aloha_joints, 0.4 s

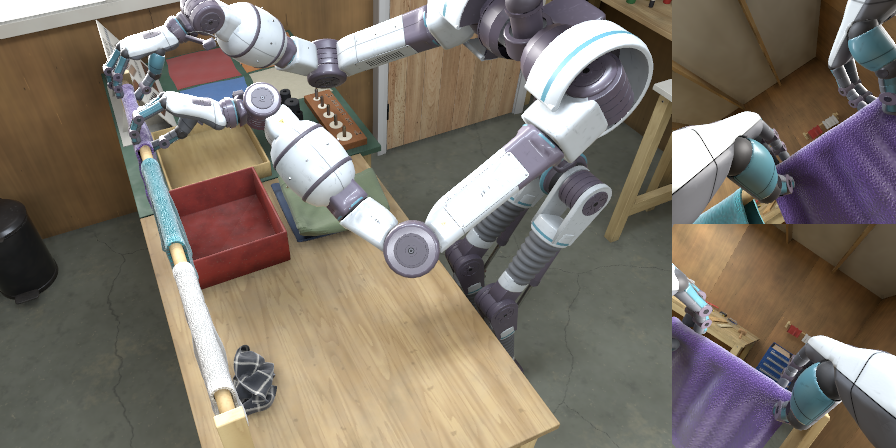R joints 73 34 -19 93 33 -66 15, 929 -312 472, 50 6 -86, 86 8 50, 23, tips 21 37 154, 29 81 155, 6 81 156. L joints 75 7 -49 93 -25 -64 55, 914 -113 463, 82 -1 -58, -58 3 -82, 24, tips 22 -41 153, 30 -86 155, 6 -85 155. Torso joints 495. Base. Camera 868 1005 1221, -22 -67 -71, -94 35 -4
[1.316, 0.127, -0.862, 1.632, -0.438, -1.114, 0.967, 0.20, 0.022, -0.041, 0.153, 0.030, -0.086, 0.155, 0.006, -0.085, 0.155, 1.272, 0.599, -0.332, 1.632, 0.583, -1.152, 0.264, 0.20, 0.021, 0.037, 0.154, 0.029, 0.081, 0.155, 0.006, 0.081, 0.156, 0.495, 0.000, 0.000, 0.000]

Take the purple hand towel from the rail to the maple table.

[1.315, 0.127, -0.861, 1.644, -0.437, -1.124, 0.961, 0.07, 0.022, -0.052, 0.151, 0.030, -0.079, 0.153, 0.006, -0.081, 0.153, 1.274, 0.602, -0.329, 1.641, 0.586, -1.163, 0.267, 0.03, 0.022, 0.049, 0.151, 0.029, 0.072, 0.153, 0.006, 0.074, 0.154, 0.495, 0.000, 0.000, 0.000]
